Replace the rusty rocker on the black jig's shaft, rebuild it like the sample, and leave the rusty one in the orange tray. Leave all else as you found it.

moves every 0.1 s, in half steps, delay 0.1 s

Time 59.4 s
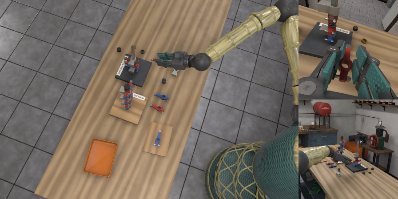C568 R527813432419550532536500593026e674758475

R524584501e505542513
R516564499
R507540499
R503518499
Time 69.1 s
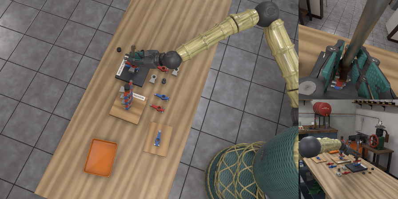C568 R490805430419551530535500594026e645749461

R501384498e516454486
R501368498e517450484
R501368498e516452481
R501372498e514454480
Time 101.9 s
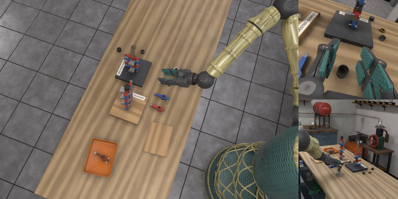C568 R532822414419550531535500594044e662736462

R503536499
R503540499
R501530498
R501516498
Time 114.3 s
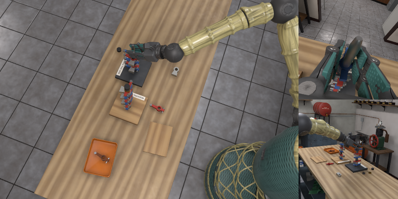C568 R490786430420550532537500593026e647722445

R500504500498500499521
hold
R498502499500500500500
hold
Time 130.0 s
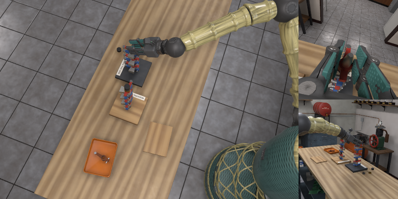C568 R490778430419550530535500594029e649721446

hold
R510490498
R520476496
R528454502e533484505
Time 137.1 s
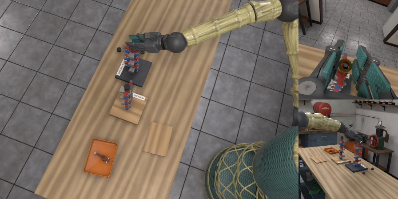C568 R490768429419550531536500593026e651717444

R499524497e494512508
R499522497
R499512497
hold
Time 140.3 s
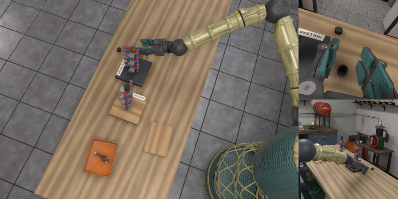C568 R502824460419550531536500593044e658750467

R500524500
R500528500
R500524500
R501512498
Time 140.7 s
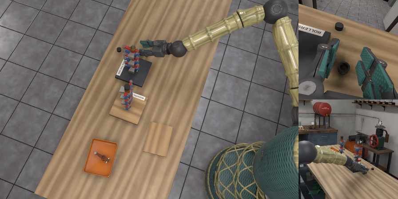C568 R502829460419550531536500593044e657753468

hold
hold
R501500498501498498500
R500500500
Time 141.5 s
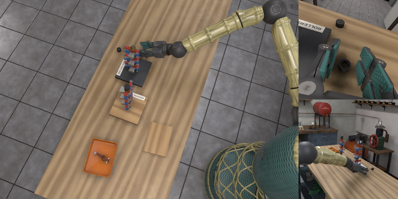C568 R502831460419550530535500594035e656753468

R500498500500500500476
R499496497
R499478497
R499456497e509480495
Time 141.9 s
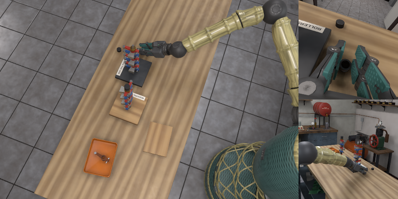C568 R502830460419550530535500594023e656753468

R498426490
R494406484
R491396478e505436471
R491396478e506438470
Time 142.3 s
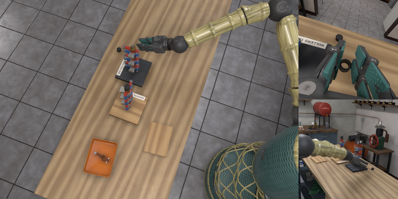C568 R501813458419550530535500594023e659744465

R491400478e504440469
R490400475e503442466
R489398472e501444465
R488398470e501448465
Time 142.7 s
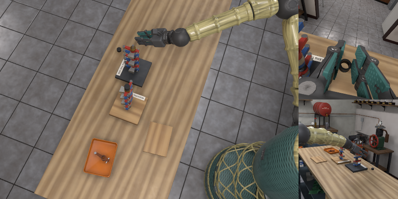C568 R499791453419550530535500594023e660731458

R486400469e500450464
R486404464e497456465
R483410454e492458463
R479420447e484464461
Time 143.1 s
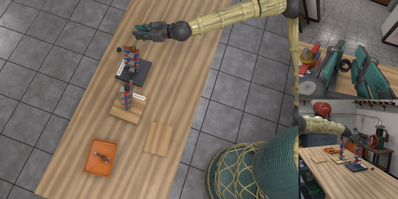C568 R497769446419550530535500594023e660720450

R474452439e474472463
R475484437e469480467
R480508450e473490478
R488516465e479498488
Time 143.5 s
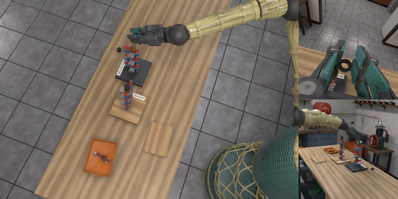C568 R491761432419551530535499594023e655713442

R494512484499500502500
R498504495
hold
hold
R501508498
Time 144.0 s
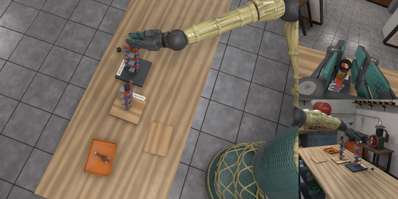C568 R490763429419550530535500594023e652713441

R501520498
R500526500
R500526500
R501526498
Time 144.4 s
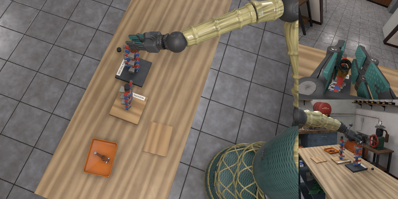C568 R490768429419550530535500594023e652714441

R501522498
R499512497
hold
R501500498
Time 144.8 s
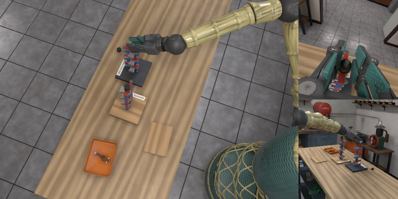C568 R490771429419550530535500594023e651715441

hold
R500500500500500500521
hold
hold
hold
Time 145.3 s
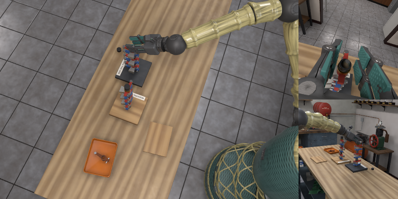C568 R490772429419550530535500594043e651715442

R504498497
R517490493e515498505
R535482493e531494510
R554484500e547492518
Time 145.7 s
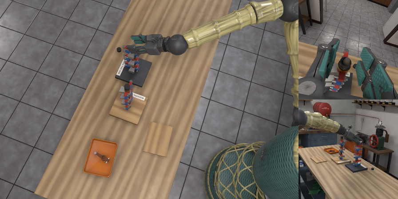C568 R493770429419550530535500594044e652715442

R563496513e558498526
R554524535e551516536
R538548559e539532543
R519566570e522542542
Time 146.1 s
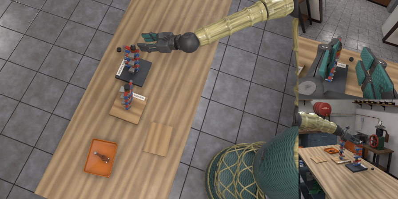C568 R505772434419550530535500594044e663715448

R504572569e505544536
R486574565e486544529
R470574557e468544520
R452572548e453544510
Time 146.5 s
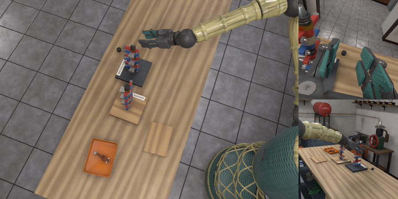C568 R504788449419550530535500594044e665724456

R440568540e439542501
R430562530e427540494
R422558522e421542488
R421556517e419542483
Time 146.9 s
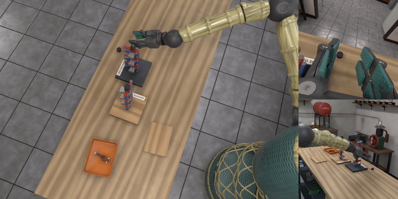C568 R490803457419550530535500594044e652734456

R421558517e419544478
R424560514e422548477
R432562511e428550478
R454554508e451544487
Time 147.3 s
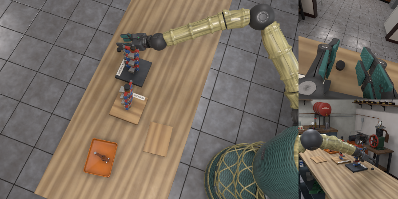C568 R473817462419550530535500594044e634743452

R476540504e472536498
R492518498500500500500e488520501
R497504496
hold
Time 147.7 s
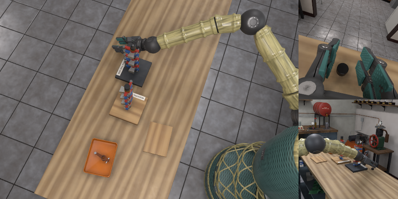C568 R468825462419551530535500594044e627750450

hold
R500512500
R500526500
R500530500
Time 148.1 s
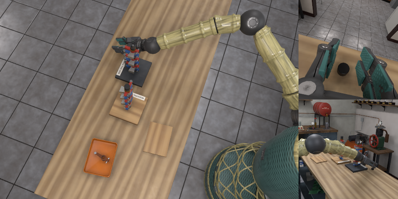C568 R468826462419550530535500594044e626751450

R500524500
R501512498
hold
hold
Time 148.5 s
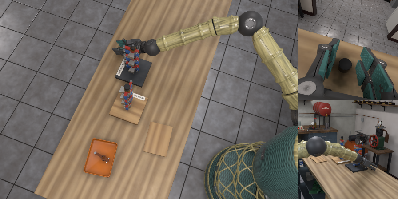C568 R468831462419550530535500594044e626755451

hold
R498500499500500500460
R498498499502500501460
R501498498502500501460
R501500498500500500474
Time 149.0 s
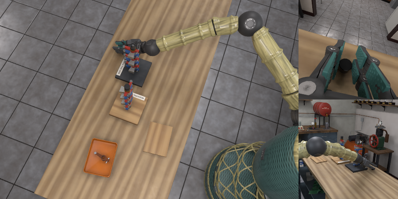C568 R468831462419550531535500594025e626755451

R500496500
R500480500
R503458499e509474495
R512430497e519454494
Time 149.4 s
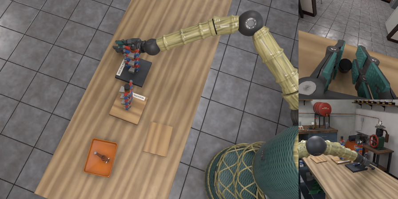C568 R468828463419550530535500594024e626754451

R521412497e532440493
R532406498e540436495
R538408499e547438499
R540410495e550440498
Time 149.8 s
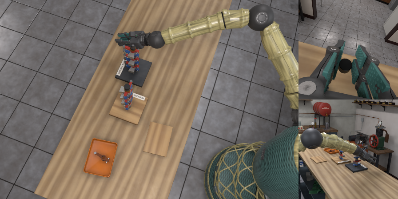C568 R474809462419550530535500594024e633742450

R542410492e551442496
R538410481e548444492
R533410469e542448487
R527414458e535450484
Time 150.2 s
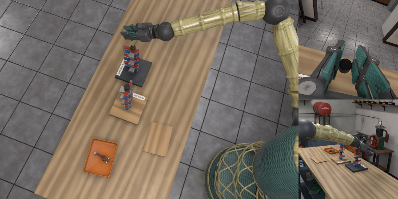C568 R483789459419550530535500594024e644729449

R523418449e530452479
R518420440e523454476
R515424434e516458472
R510428429e513458469
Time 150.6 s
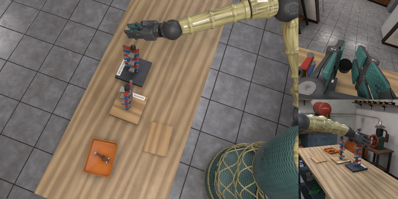C568 R488772448419550530535500594024e651719445

R509436427e509462469
R508454433e504470473
R508478444e502478479
R504506464e496492489
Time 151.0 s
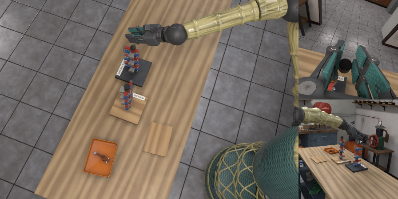C568 R490760433419550531535499594024e653711439

R502522483
R501520494
hold
hold
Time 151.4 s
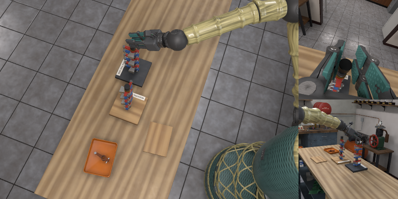C568 R491763429419550531535499594024e653710437

hold
R497508501
R497516501
R498520499
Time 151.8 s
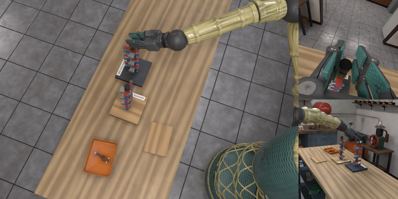C568 R490764429419550530535500594024e652710437

R500520500
R501512498
hold
R501500498
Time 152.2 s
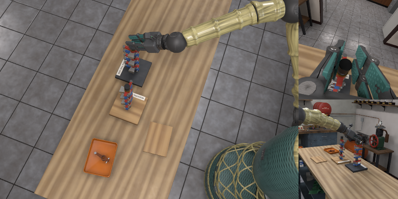C568 R490768429419550531535499594024e651711438

hold
R500502500
R498508499
R498514499
R499520497
R500526500498500499500
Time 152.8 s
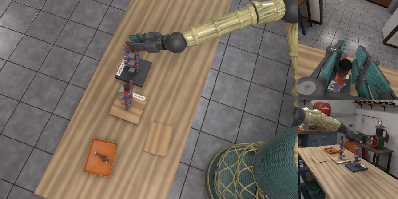C568 R490768429419549531535499594024e651711438

R498526499
R498526499
hold
hold
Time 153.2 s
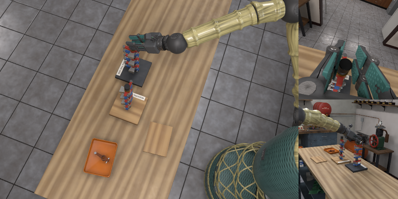C568 R491768430418548531535500594025e651711438

R498516499e496506505
R498510499e496504503
R498502499e499500497
R498496499e499498497
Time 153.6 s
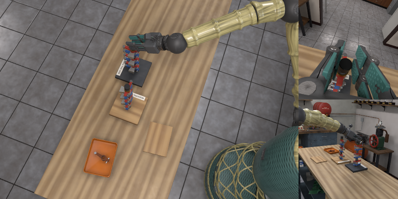C568 R491768430418549531535500594024e651711438

R499494497
hold
R499494497
hold
R499494497500500500521
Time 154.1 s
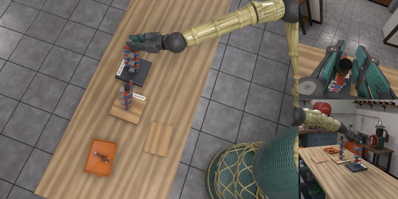C568 R490768430419550530535500594024e651711438

hold
hold
hold
R503500499500500500509
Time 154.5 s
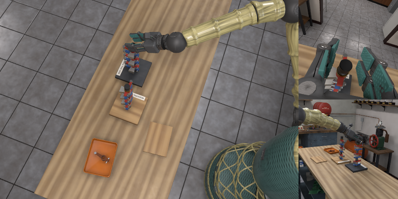C568 R490767429419550530535500594046e651711438

R519490494
R537474484500500500540
R558452477500500500540e554478504
R569440473500500500540e566474506
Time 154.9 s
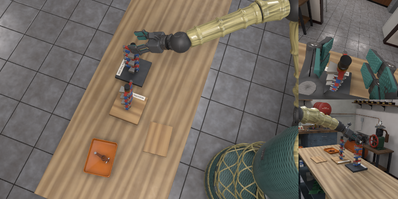C568 R496764427419550530535500594078e655709438

R560446478500500500522e559476502
R540460482e541482498
R518480491e521492499
hold
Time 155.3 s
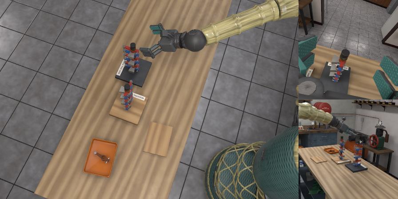C568 R507754423419550530535500594112e667704439

R500498500
hold
hold
hold
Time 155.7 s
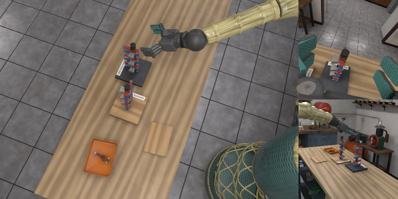C568 R508753423419550530535500594112e668704439

hold
hold
hold
hold
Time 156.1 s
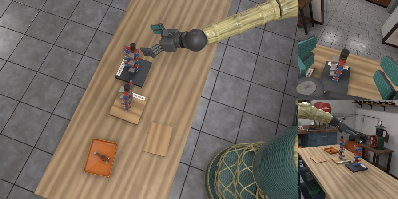C568 R508753423419550530535500594112e668704439

hold
hold
hold
hold
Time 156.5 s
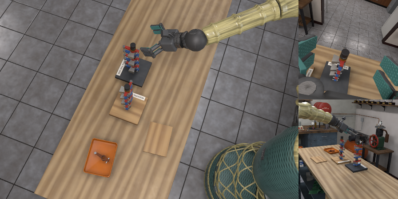C568 R507753423419550530535500594112e668704439

done
